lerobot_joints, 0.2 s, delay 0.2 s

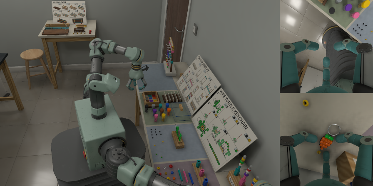R joints 85 54 -94 56 -118 97 78, 557 -517 799, 0 0 -100, 28 96 0, 47, tips 0 -32 133, 27 16 132, -28 16 132. L joints 148 64 -125 128 157 -112 -127, 327 317 1036, 0 0 -100, 76 -65 0, 40, tips 0 28 133, 24 -14 132, -24 -14 132. Torso joints 277. Base. Camera -98 -741 1867, 31 73 -61, 93 -37 3
{"right_j1.pos": 84.9, "right_j2.pos": 54.0, "right_j3.pos": -94.3, "right_j4.pos": 55.9, "right_j5.pos": -117.6, "right_j6.pos": 97.2, "right_j7.pos": 78.5, "right_grip.pos": 33, "right_thumb_x.pos": 0.0, "right_thumb_y.pos": -31.6, "right_thumb_z.pos": 132.7, "right_index_x.pos": 27.3, "right_index_y.pos": 15.8, "right_index_z.pos": 132.1, "right_middle_x.pos": -27.7, "right_middle_y.pos": 15.6, "right_middle_z.pos": 132.1, "left_j1.pos": 148.5, "left_j2.pos": 64.1, "left_j3.pos": -124.6, "left_j4.pos": 127.6, "left_j5.pos": 156.8, "left_j6.pos": -112.5, "left_j7.pos": -126.9, "left_grip.pos": 28, "left_thumb_x.pos": 0.0, "left_thumb_y.pos": 27.8, "left_thumb_z.pos": 133.1, "left_index_x.pos": 24.4, "left_index_y.pos": -13.6, "left_index_z.pos": 132.4, "left_middle_x.pos": -24.4, "left_middle_y.pos": -14.1, "left_middle_z.pos": 132.3, "t1.pos": 277.5, "forward.pos": 0.0, "left.pos": 0.0, "turn_left.pos": 0.0}

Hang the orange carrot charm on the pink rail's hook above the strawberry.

{"right_j1.pos": 84.5, "right_j2.pos": 53.9, "right_j3.pos": -94.3, "right_j4.pos": 55.8, "right_j5.pos": -117.4, "right_j6.pos": 96.9, "right_j7.pos": 78.5, "right_grip.pos": 26, "right_thumb_x.pos": 0.0, "right_thumb_y.pos": -25.2, "right_thumb_z.pos": 132.7, "right_index_x.pos": 22.1, "right_index_y.pos": 12.6, "right_index_z.pos": 132.4, "right_middle_x.pos": -22.3, "right_middle_y.pos": 12.8, "right_middle_z.pos": 132.4, "left_j1.pos": 148.4, "left_j2.pos": 64.0, "left_j3.pos": -124.6, "left_j4.pos": 127.6, "left_j5.pos": 156.8, "left_j6.pos": -112.5, "left_j7.pos": -126.9, "left_grip.pos": 28, "left_thumb_x.pos": 0.0, "left_thumb_y.pos": 27.7, "left_thumb_z.pos": 133.0, "left_index_x.pos": 24.7, "left_index_y.pos": -13.8, "left_index_z.pos": 132.6, "left_middle_x.pos": -24.0, "left_middle_y.pos": -14.7, "left_middle_z.pos": 132.4, "t1.pos": 277.4, "forward.pos": 0.0, "left.pos": 0.0, "turn_left.pos": 0.0}
